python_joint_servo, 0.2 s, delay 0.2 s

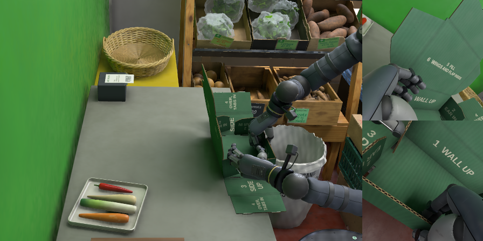R joints 39 15 -54 107 23 -103 56, 469 -20 28, -24 -1 -97, 97 4 -24, 0, tips 15 37 124, 20 50 125, 4 51 125, -12 50 122, -27 48 109. L joints 12 16 -4 94 88 -53 18, 559 96 111, -3 -99 -14, -100 3 -2, 64, tips 15 -7 125, 21 -86 126, 4 -87 126, -12 -79 121, -27 -85 110. Torso joints 717. Base. Camera 895 1300 954, -9 -85 -52, -100 7 5
right.servo_j([0.684, 0.255, -0.943, 1.867, 0.400, -1.799, 0.979])
right.gripper.move(0.000)
right.move_thumb(0.015, 0.037, 0.124)
right.move_index(0.020, 0.050, 0.125)
right.move_middle(0.004, 0.051, 0.125)
right.move_ring(-0.012, 0.050, 0.122)
right.move_little(-0.027, 0.048, 0.109)
left.servo_j([0.214, 0.278, -0.069, 1.633, 1.536, -0.927, 0.306])
left.gripper.move(0.064)
left.move_thumb(0.015, -0.007, 0.125)
left.move_index(0.021, -0.086, 0.126)
left.move_middle(0.004, -0.087, 0.126)
left.move_ring(-0.012, -0.079, 0.121)
left.move_little(-0.027, -0.085, 0.110)
torso.move(0.717)
base.move(0.000, 0.000, 0.000)

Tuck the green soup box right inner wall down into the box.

right.servo_j([0.674, 0.264, -0.960, 1.899, 0.354, -1.784, 1.000])
right.move_thumb(0.018, 0.059, 0.115)
right.move_index(0.020, 0.043, 0.122)
right.move_middle(0.005, 0.048, 0.124)
right.move_ring(-0.011, 0.046, 0.120)
left.servo_j([0.137, 0.239, -0.038, 1.671, 1.548, -0.865, 0.209])
left.move_ring(-0.016, -0.083, 0.121)
left.move_little(-0.026, -0.090, 0.108)
